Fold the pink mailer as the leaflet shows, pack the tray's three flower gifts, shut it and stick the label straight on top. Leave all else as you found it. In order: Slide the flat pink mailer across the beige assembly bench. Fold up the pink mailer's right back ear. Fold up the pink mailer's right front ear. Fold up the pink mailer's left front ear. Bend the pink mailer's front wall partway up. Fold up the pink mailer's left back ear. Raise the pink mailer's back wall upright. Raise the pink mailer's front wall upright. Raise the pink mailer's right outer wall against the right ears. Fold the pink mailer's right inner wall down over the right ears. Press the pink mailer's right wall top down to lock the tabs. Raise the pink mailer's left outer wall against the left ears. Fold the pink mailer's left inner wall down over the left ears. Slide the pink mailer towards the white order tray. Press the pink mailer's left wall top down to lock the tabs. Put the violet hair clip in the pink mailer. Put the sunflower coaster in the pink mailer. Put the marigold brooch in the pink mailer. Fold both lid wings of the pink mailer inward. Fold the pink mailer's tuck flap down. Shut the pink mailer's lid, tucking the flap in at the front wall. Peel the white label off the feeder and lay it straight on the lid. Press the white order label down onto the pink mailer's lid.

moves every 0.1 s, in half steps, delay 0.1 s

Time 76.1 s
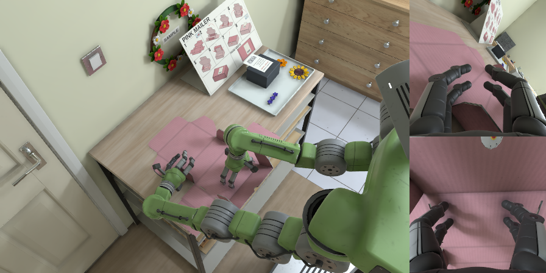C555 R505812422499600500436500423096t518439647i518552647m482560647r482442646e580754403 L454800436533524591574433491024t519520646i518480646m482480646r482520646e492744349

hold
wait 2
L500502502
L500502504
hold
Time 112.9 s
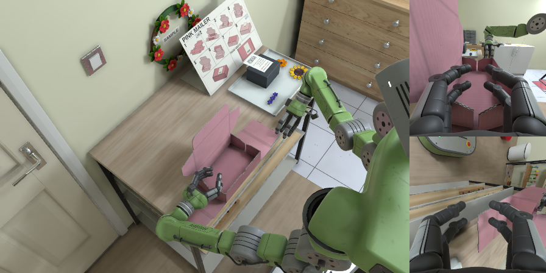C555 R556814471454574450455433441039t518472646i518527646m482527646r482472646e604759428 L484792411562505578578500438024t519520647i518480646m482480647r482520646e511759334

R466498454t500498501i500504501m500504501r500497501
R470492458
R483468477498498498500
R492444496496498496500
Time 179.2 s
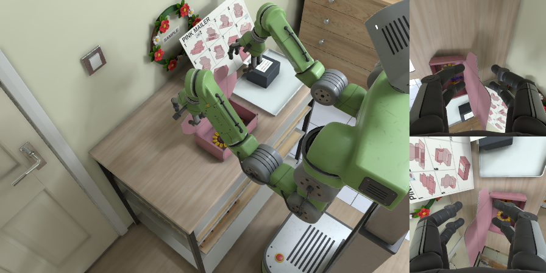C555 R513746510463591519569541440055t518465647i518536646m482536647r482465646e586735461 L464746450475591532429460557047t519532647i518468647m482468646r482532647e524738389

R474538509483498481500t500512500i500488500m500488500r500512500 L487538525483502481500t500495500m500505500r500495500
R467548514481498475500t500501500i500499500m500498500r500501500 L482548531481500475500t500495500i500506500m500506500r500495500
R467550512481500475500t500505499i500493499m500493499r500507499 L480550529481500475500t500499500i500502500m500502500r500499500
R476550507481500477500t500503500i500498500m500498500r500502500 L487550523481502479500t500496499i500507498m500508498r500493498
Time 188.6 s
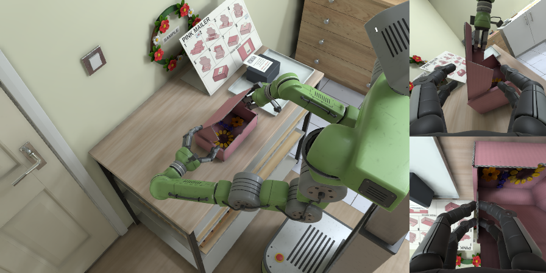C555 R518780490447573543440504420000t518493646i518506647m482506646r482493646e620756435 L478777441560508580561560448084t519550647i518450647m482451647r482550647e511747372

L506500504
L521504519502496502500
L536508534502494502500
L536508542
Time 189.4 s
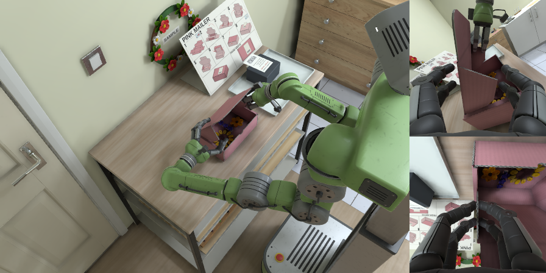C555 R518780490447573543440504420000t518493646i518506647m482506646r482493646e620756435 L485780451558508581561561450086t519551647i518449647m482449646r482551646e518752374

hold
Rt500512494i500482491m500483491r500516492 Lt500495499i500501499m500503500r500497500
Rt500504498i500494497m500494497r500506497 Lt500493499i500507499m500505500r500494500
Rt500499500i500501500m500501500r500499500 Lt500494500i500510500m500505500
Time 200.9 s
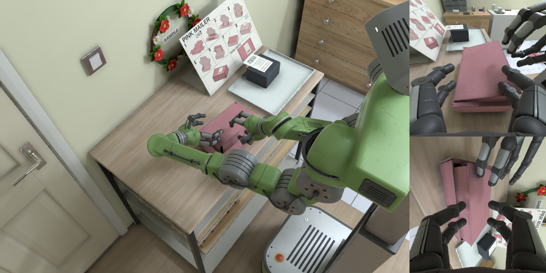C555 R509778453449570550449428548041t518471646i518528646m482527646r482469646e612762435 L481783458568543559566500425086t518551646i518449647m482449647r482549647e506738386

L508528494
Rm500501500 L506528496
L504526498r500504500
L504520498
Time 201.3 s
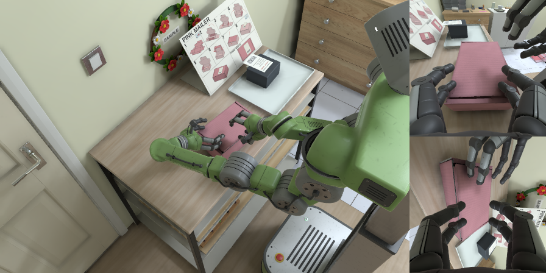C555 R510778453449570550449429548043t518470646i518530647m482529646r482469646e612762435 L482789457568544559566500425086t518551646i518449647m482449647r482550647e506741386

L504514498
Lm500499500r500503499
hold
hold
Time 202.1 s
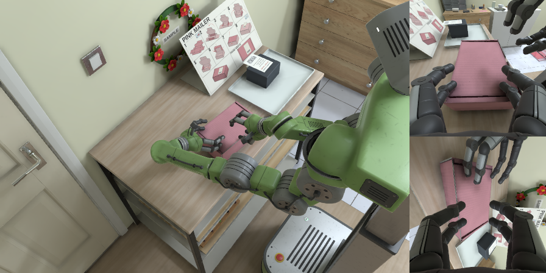C555 R510778453449570550450428548043t518470646i518530647m482530646r482470646e612762435 L482790458567543560566503425086t518551646i518449647m482450646r482552646e506742386

Lm500498500r500500501
Lm500497500
Lr500499500
R502500508498500498500t500502500i500497499m500498500r500502500 L502508498t500497500i500503500m500502500r500498500
R512500539489498487500t500504500i500496499m500496500r500504500 L498486494494500498500t500491500i500508500m500509500r500492500e500502498
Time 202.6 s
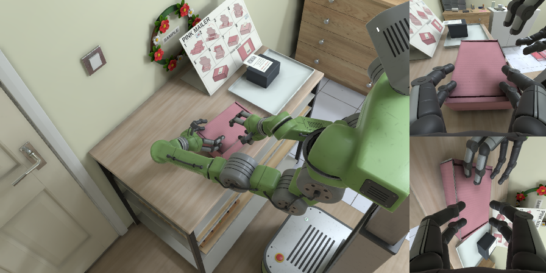C555 R509778453449570550449429548043t518470646i518530647m482530646r482470646e612762435 L482790458567543560566503425086t518551646i518449647m482450646r482552647e506742386

R522500575481496475500t500501500i500499500m500499500r500500501 L490462495494502500500t500488500i500512500m500513500r500488500e500500498
R529500591476496471500t500507498i500490498m500490498r500510498e488486507 L476442503493506510500i500512500m500513500r500488500e488482509
R533500590476498469500t500501500i500499500m500499500r500501500e461474522 L474442509489508517500t500494500i500512500m500512500r500488500e489484511
R531502591476498467500t500505500i500493499m500494499r500507499 L484462507493506512500t500495500i500512500m500512500r500488500
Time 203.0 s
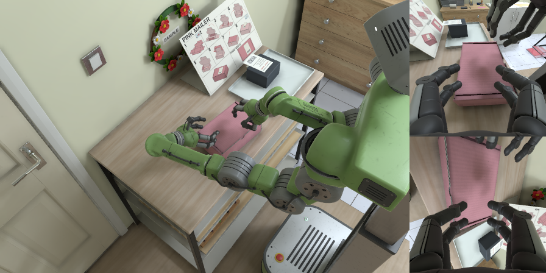C555 R514779469462584537437446556032t518476645i518524646m482524645r482475646e609759437 L478782457567550556563502423062t518539646i518461647m482462646r482540647e505741386

R529500593474496469500t500498501i500503501m500503501r500498501 L496486502t500491500i500512500m500512500r500488500
R529502591474496469500 L502498500t500489500i500512500m500512500r500488500
R529504591474496469500 Lt500489500i500512500m500512500r500488500
R529504591474496469500 Lt500489500i500511500m500510500r500488500
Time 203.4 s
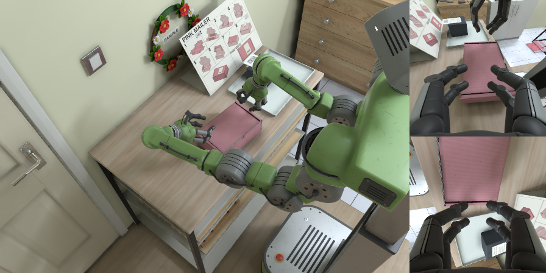C555 R521780489483597519425475562033t518475646i518525646m482525646r482475646e598751445 L477779458566553553562503421038t518529646i518475647m482476646r482526647e504740388

R529504591476496471500 Lt500489500i500506500m500505500r500495500
R529504591476496471500 Lt500496500i500504500m500503500r500495500
R531506591474496471500 Lt500496500
R531506591474496471500 Lt500497499i500508498m500507498r500492498
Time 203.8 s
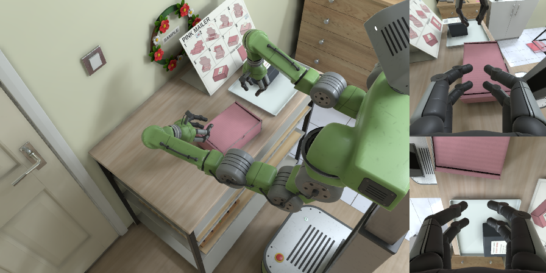C555 R528781508505600499421505561035t518475646i518525646m482526646r482474646e586738461 L477779458566553554562503421019t518519646i518483647m482483646r482518647e504740388

R528506585477496473500 Lt500498500i500501500m500501500r500499500
R517500551485498485500e463470560 Lt500497499i500504498m500505498r500495498
R507498516 Lt500500501i500497501m500497501r500502501e494480504
R504498496502500500500
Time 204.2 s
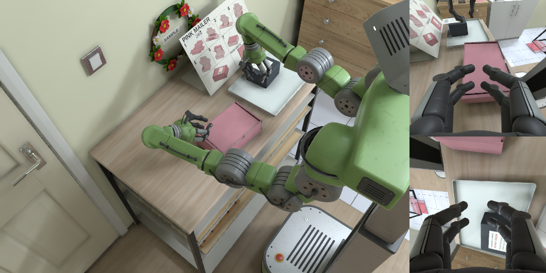C555 R533782523521596483422526557035t518475646i518525646m482526646r482474646e576726478 L477780458566553553562503421012t518515646i518487646m482487645r482513646e504740388

Lr500503501
hold
R498500500 Li500499500
hold
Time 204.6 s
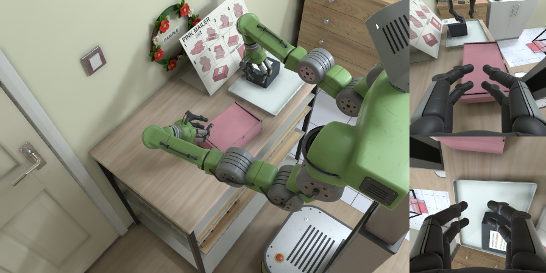C555 R533782522521597485422526557035t518475646i518525646m482526646r482474646e576726478 L477779458566553554562503421015t518516647i518485647m482484646r482516647e504738388

L500500500
hold
L502496498
hold
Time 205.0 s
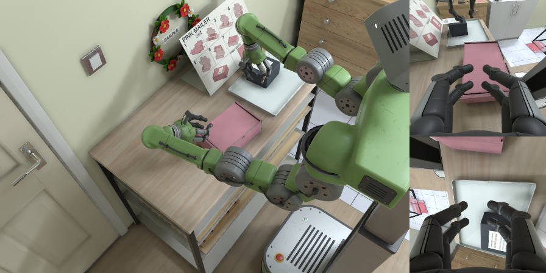C555 R533782522521597485422526557035t518475646i518525646m482526646r482474646e576726478 L477780458566553553562503421016t518516647i518484647m482484646r482516647e503737388

hold
B503497500
B512490500
B522482500
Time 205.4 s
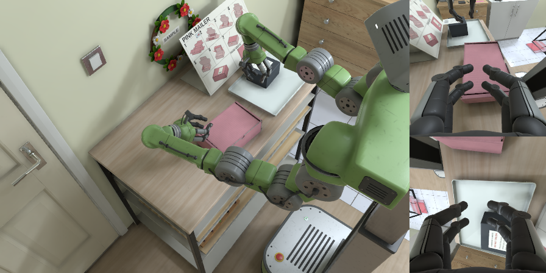C555 R533782523521597485422526557035t518475646i518525646m482526646r482474646e576727479 L477779459566553554562503421016t518516647i518484647m482484646r482516647e503737389

B527479500
B522482499
B511491499
hold
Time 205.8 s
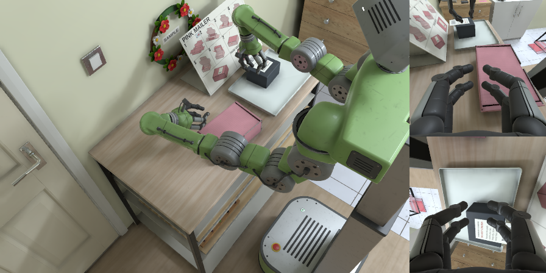C555 R529784538521596484422526557035t518475646i518525646m482526646r482474646e573727491 L473780474566553553561502421016t518516647i518484647m482484646r482516647e500737401

hold
B500500501
B502498500
B503497500
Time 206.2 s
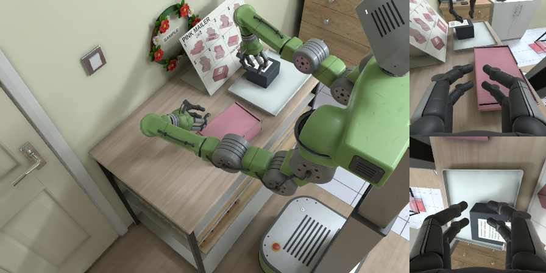C555 R530781534520597486422525558035t518475646i518525646m482526646r482474646e574726491 L474778470566553554562504421016t518516647i518484647m482484646r482516647e501737401

B504496500
B506496500
B506496500
B505495500
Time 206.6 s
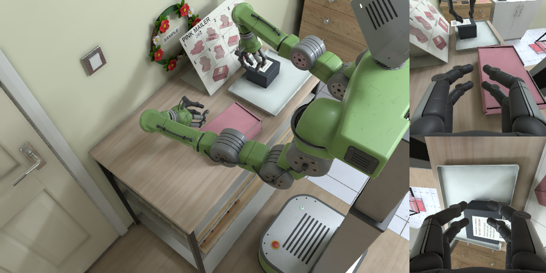C555 R529783540521597484422526557035t518475646i518525646m482526646r482474646e573726494 L473780476566553553562502421016t518516647i518484647m482484646r482516647e500737404

B505495500
B507495500
B507494500
B508494500
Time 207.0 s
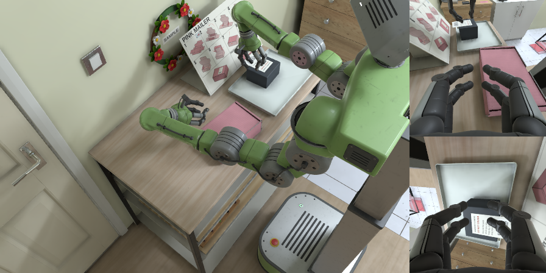C555 R529782542520597485422526557035t518475646i518525646m482526646r482474646e572727497 L473779478566553554562503421016t518516647i518484647m482484646r482516647e499737407

B508494500
B508494500
L504498496 B508493500
B508493500
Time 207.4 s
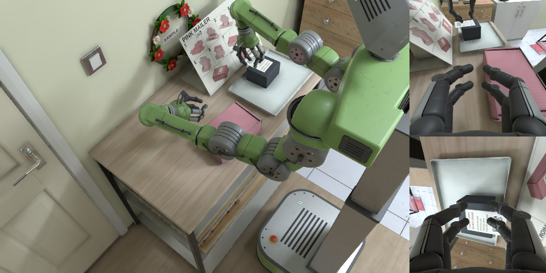C555 R528782547521597485422526557035t518475646i518525646m482526646r482474646e571726502 L472779482566553553562503421016t518516647i518484647m482484646r482516647e499737412

B508493500
B508493499
B508493499
B508494500
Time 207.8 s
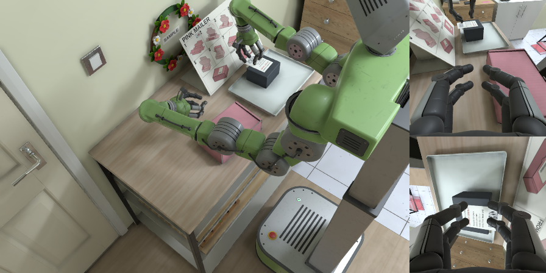C555 R527782551521597485422526558035t518475646i518525646m482526646r482474646e570726506 L471779487566553553561503421016t518516647i518484647m482484646r482516647e498737416

B508494500
B508494500
B507494500
B507494500
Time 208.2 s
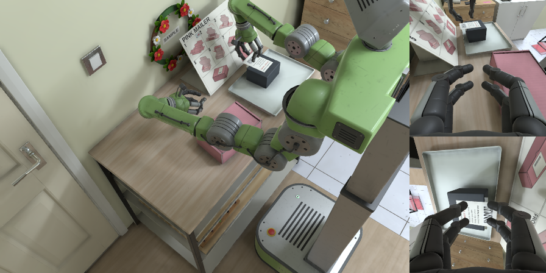C555 R526782555521597485422526558035t518475646i518525646m482526646r482474646e569726511 L470779491566553553561503421016t518516647i518484647m482484646r482516647e497737421

B507494500
B506495500
B505496500
B505496500
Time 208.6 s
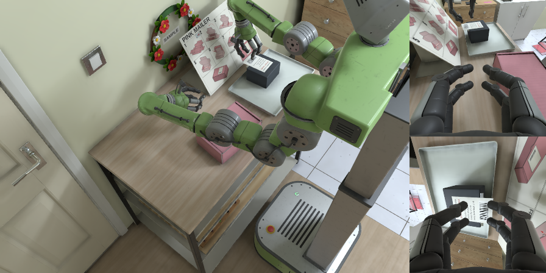C555 R526782559521597484422526558035t518475646i518525646m482526646r482474646e569726514 L470780495566553553561503421016t518516647i518484647m482484646r482516647e496737424

B504496500
B504497500
B503498500
B502498500
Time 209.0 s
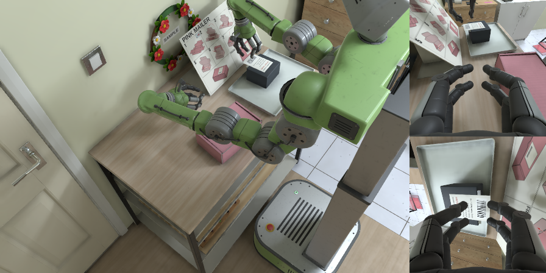C555 R525782561521597485422526558035t518475646i518525646m482526646r482474646e568726517 L469779497566553553561503421016t518516647i518484647m482484646r482516647e496737427

B501499500
hold
hold
hold
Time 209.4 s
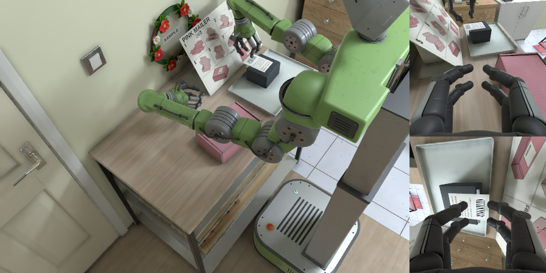C555 R525782562521597485422526558035t518475646i518525646m482526646r482474646e568726518 L469779498566553553561503421016t518516647i518484647m482484646r482516647e496737428

hold
hold
hold
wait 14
R500514508496500496500 Le496488502
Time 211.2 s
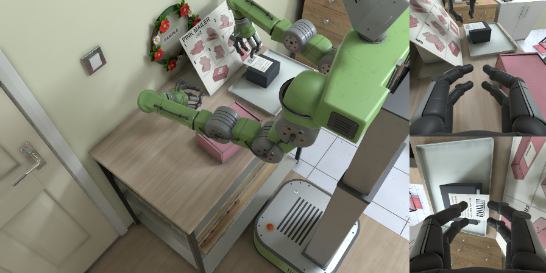C555 R525782562521597485422526558035t518475646i518525646m482526646r482474646e568726518 L469779498566553553561503421016t518516647i518484647m482484646r482516647e495737428

R501532518493500490500
R501538520491500486500
R499536514491498486500
R498534506491498486500
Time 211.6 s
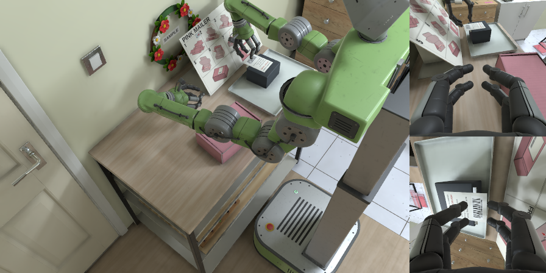C555 R525788565527594480424534556035t518475646i518525646m482526646r482474646e564726523 L469779498566553553562503421016t518516647i518484647m482484646r482516647e495736428

R502530498491500486500
R510518491491500488500
R515506489493500490500
R514500491496500494500
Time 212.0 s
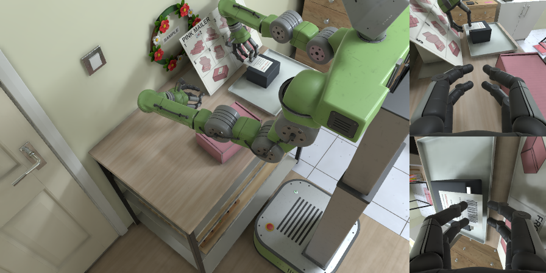C555 R525794565537589473428546553035t518475646i518525646m482526646r482474646e557723529 L469780498566553553562503421016t518516647i518484647m482484646r482516647e495736428

hold
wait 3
Rt500502500i500498500m500498500r500502500
Rt500504500i500496500m500496500r500505500
Rt500504500i500496500m500496500
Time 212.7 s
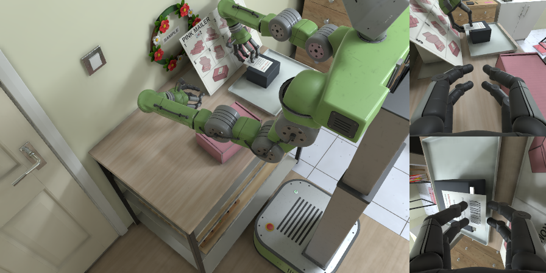C555 R527794565539587471429549552034t518475646i518525646m482525646r482475646e557722530 L469779498566553553561503421016t518516647i518484647m482484646r482516647e495736428

Rt500504500i500496500m500496500r500505500
Rt500504500i500496500m500496500r500505500
Rt500504500i500496500m500496500r500505500
Rt500504500i500496500m500496500r500505500
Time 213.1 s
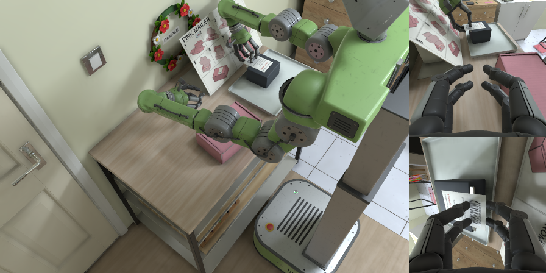C555 R527794565539587471429549552024t518480646i518520646m482521646r482480646e557722530 L469779498566553553561503421016t518516647i518484647m482484646r482516647e495736428

Rt500504500i500496500m500496500r500505500
Rt500504500i500496500m500496500r500505500
Rt500504500i500496500m500496500r500499500
R504498496t500504500i500495500m500496500r500500499
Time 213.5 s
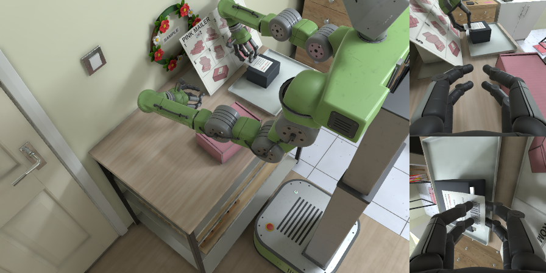C555 R527794565539587471429549552014t518485646i518516646m482516646r482485647e557722530 L469779498566553553561503421016t518516647i518484647m482484646r482516647e495736428

Rt500504500i500495500m500496500
Rt500499500i500495500m500496500
Ri500499500m500495500r500499500
Ri500501500m500495500
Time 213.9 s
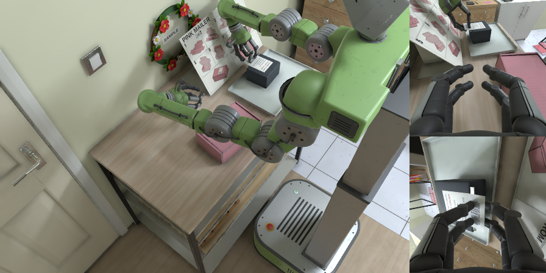C555 R527794565539587471429549552008t518488647i518512647m482512647r482485646e556722530 L469779498566553553561503421016t518516647i518484647m482484646r482516647e495736428

Rm500495500
Rm500495500
Rt500503499i500494498m500495498r500504499
Rt500509497i500486495m500488494r500512496
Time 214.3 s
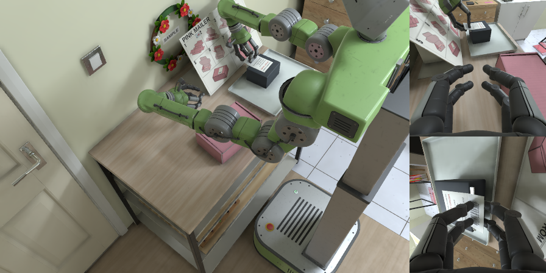C555 R526794565539587471429549552010t518486646i518513647m482508647r482484646e556722530 L469779498566553553561503421016t518516647i518484647m482484646r482516647e495736428

Rt500514494i500480490m500482490r500518492
Rt500510496i500488495m500488494r500514495
Rt500511495r500514494
Rt500512495m500491496r500514494
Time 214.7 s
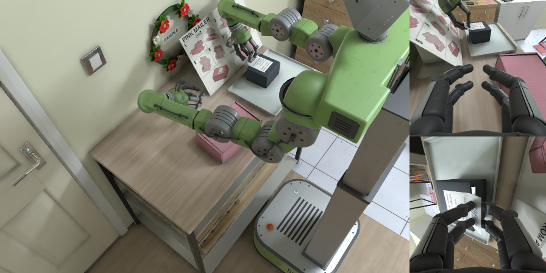C555 R527793564539587471429549551000t518488646i518503643m482503644r482487645e556722530 L469779498566553553561503421016t518516647i518484647m482484646r482516647e495736428

Ri500491495m500490495r500515493
hold
R502502498502500502500t500513494i500490495m500489494r500516493
R506492496506500508500
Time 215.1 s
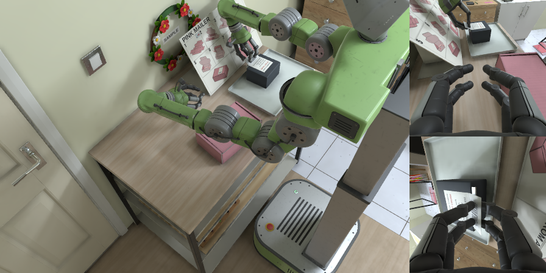C555 R527793564540587471430549551000t518488646i518504644m482503644r482487645e556722530 L469779498566553553561503421016t518516647i518484647m482484646r482516647e495736428

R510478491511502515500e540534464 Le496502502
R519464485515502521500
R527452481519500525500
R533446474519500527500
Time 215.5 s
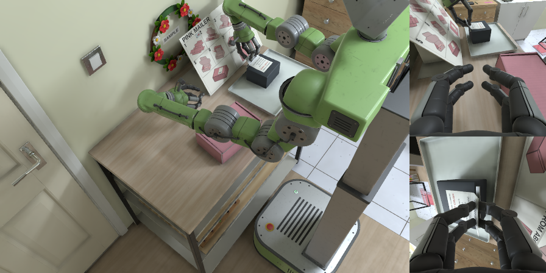C555 R528790563531592477426538555000t518491645i518503643m482502644r482490644e565727522 L469780498566553553561503421016t518516647i518484647m482484646r482516647e495736428

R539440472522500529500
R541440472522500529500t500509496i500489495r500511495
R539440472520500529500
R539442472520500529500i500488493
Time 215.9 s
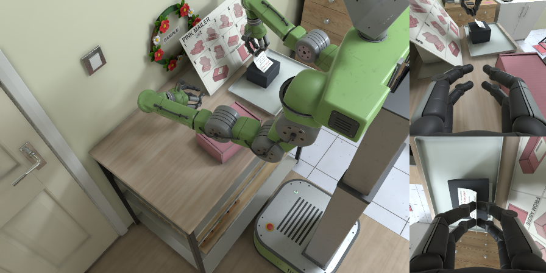C555 R535778558509599494420511559000t518492644i518504644m482503644r482491644e582732507 L469779498566553553561503421016t518516647i518484647m482484646r482516647e495736428

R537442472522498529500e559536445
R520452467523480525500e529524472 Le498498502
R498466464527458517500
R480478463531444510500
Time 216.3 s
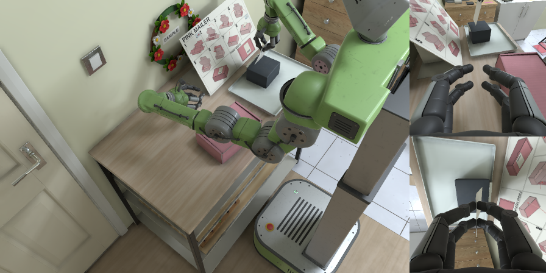C555 R541766552488599510417485553000t518493644i518504644m482503644r482491644e594739495 L469780498566553553561503421016t518516647i518484647m482484646r482516647e495737428

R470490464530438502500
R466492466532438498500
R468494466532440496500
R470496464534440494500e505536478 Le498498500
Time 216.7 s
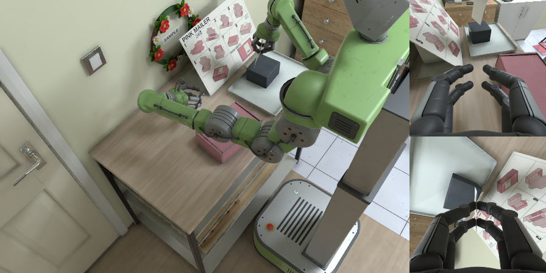C555 R534763545476594525404474507000t518493644i518504644m482503644r482491644e596749488 L469779498566553553561503421016t518516647i518484647m482484646r482516647e495736428

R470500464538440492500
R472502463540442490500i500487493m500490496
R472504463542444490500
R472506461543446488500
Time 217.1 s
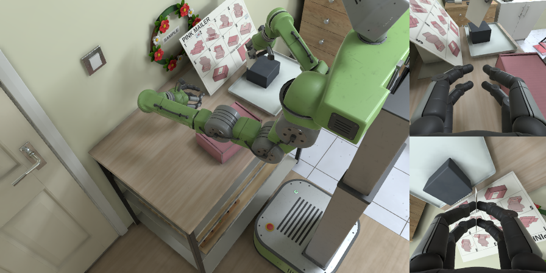C555 R527763538468587538410485458000t518493644i518504644m482503644r482491644e598758484 L469779498566553553562503421016t518516647i518484647m482484646r482516647e495736428

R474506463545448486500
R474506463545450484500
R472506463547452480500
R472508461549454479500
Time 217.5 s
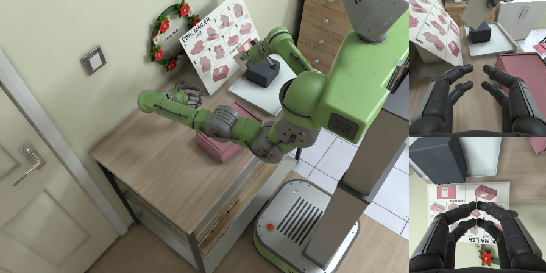C555 R520764530459576551434514426000t518493644i518504644m482503644r482491644e601767479 L469779498566553553561503421016t518516647i518484647m482484646r482516647e495736428

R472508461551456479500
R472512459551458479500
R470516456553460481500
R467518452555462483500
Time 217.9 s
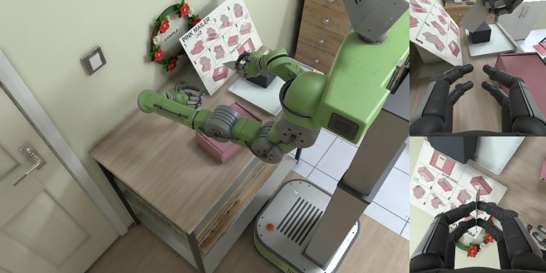C555 R513765522451561562465552422000t518493644i518504644m482503644r482491644e606772476 L469779498566553553561503421016t518516647i518484647m482484646r482516647e495736428

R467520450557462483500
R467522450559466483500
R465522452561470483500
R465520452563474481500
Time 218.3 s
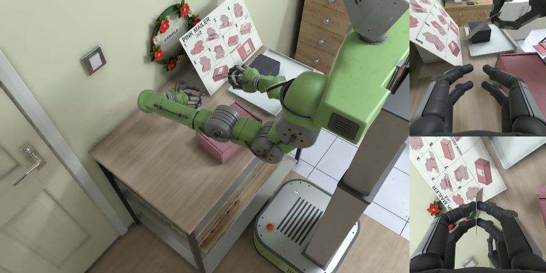C555 R505769511440540569494584446000t518493644i518504644m482503644r482491644e613775475 L469779498566553553561503421016t518516647i518484647m482484646r482516647e495736428

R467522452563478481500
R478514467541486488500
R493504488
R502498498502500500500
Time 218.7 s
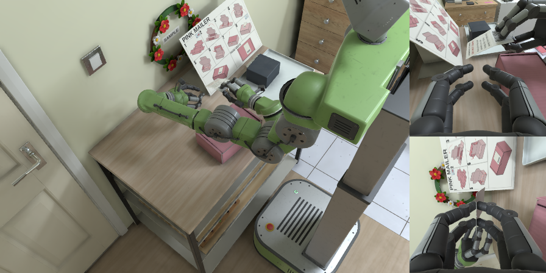C555 R498773502433519572513598486000t518493644i518504644m482503644r482491644e613777476 L469779498566553553561503421016t518516647i518484647m482484646r482516647e495736428

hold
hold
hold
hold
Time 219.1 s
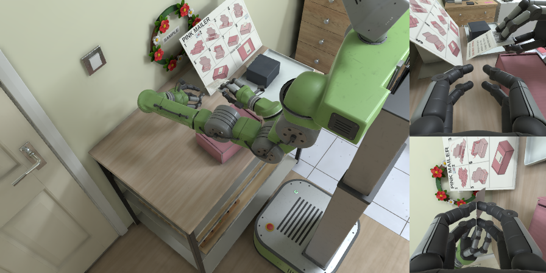C555 R497773501433519572513598487000t518493644i518504644m482503644r482491644e613777476 L469779498566553553561503421016t518516647i518484647m482484646r482516647e495736428

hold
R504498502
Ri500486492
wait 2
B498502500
